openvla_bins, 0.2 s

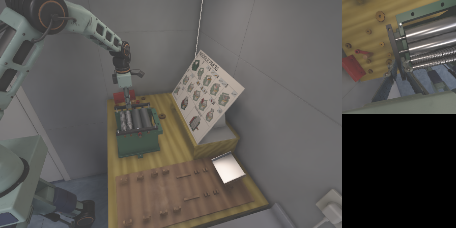R -219 -54 933, -2 77 64, 27 62 -74, 13. Base. Camera 700, 4 -79 -62

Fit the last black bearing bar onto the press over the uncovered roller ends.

128 121 124 128 128 128 0 128 128 128
